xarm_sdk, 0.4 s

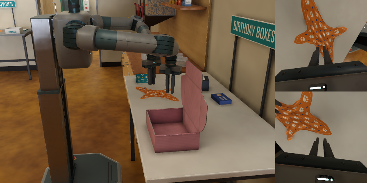R 601 -32 867, 1 0 -100, 83 -56 1, 19. L 512 155 862, 0 0 -100, -88 -48 0, 17. Base. Camera 254 -1580 1474, 9 93 -36, 100 -10 -1
right.set_servo_cartesian([601.0, -32.2, 867.3, 179.7, 0.0, 56.0])
right.set_gripper_position(126)
left.set_servo_cartesian([512.0, 155.2, 862.4, 179.9, 0.1, -61.2])
left.set_gripper_position(111)
base.move(0.0, 0.0, 0.0)

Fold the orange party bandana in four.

right.set_servo_cartesian([548.0, 19.8, 867.7, 180.2, 0.0, 85.9])
left.set_servo_cartesian([552.9, 129.1, 866.9, 180.0, 0.0, -91.4])
left.set_gripper_position(131)
base.move(0.0, 0.1, 0.0)
